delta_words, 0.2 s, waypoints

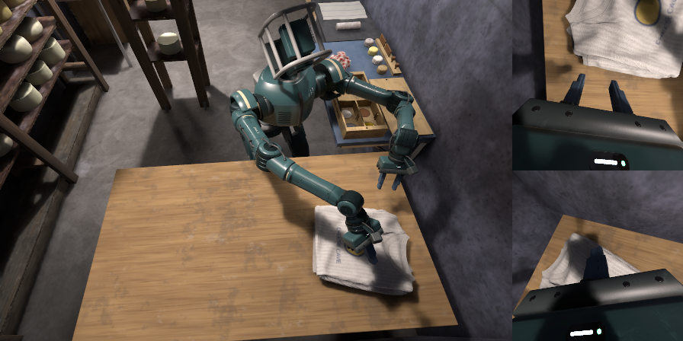R 339 840 186, 41 69 -60, -83 0 -56, 0. L 480 897 471, -4 92 -40, -99 0 11, 44. Base. Camera 1060, -2 85 52, 100 3 0

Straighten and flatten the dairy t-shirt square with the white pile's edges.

R right 0 open 1 L right 16 down 12 near 21 tipaway 0 B500500500
